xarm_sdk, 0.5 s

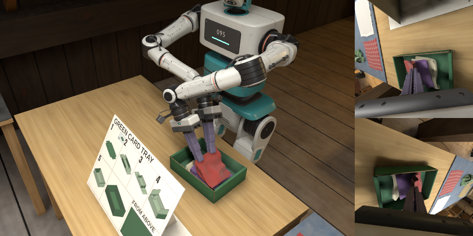R 388 231 95, 25 54 -80, -4 84 55, 4. L 456 236 96, -3 55 -83, 4 -83 -55, 2. Base. Camera 1053 871 920, -50 -64 -59, -79 62 0
right.set_servo_cartesian([387.8, 230.6, 94.9, 145.8, 13.3, 173.9])
right.set_gripper_position(23)
left.set_servo_cartesian([455.9, 236.0, 95.5, -146.5, 0.2, 3.2])
left.set_gripper_position(16)
base.move(0.0, 0.0, 0.0)

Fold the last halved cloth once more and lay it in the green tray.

right.set_servo_cartesian([388.7, 196.3, 65.2, 154.4, 14.2, 176.0])
right.set_gripper_position(26)
left.set_servo_cartesian([457.4, 202.4, 66.0, -154.5, 0.4, 3.2])
left.set_gripper_position(24)
base.move(0.0, -0.1, 0.0)
